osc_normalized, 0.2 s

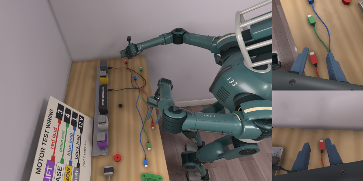R 650 -415 101, 33 -62 -71, -88 -47 0, 34. L 429 88 70, 23 57 -79, 94 -35 2, 40. Base. Camera 447 596 936, 9 -63 -77, -99 -11 -2

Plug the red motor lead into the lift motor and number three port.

[0.012, -0.059, -0.127, -0.002, -0.008, -0.139, 0.39, -0.015, -0.018, -0.026, 0.016, 0.000, 0.009, 0.27, 0.000, 0.000, 0.000]
